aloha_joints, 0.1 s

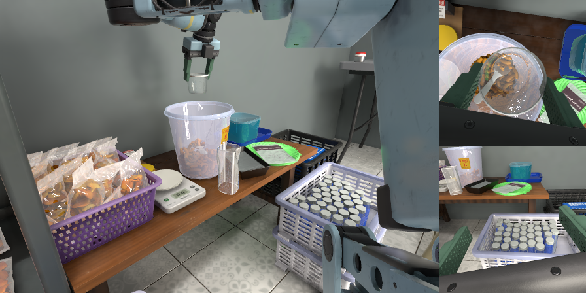R joints 3 26 14 110 122 -64 68, 346 -255 146, 49 87 -7, 86 -47 18, 110. L joints 112 84 -69 104 71 -87 -112, 514 554 322, 22 24 -95, 75 -67 0, 72. Torso joints 193. Base. Camera -322 322 410, 91 17 -37, 18 -98 0
[1.962, 1.459, -1.209, 1.814, 1.247, -1.512, -1.952, 0.66, 0.053, 0.454, 0.245, 1.919, 2.123, -1.112, 1.182, 1.00, 0.193, 0.000, 0.000, 0.000]

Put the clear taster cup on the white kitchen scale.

[1.918, 1.628, -1.204, 1.952, 1.292, -1.462, -1.928, 0.62, 0.053, 0.454, 0.245, 1.919, 2.122, -1.112, 1.182, 1.00, 0.193, 0.000, 0.000, 0.000]
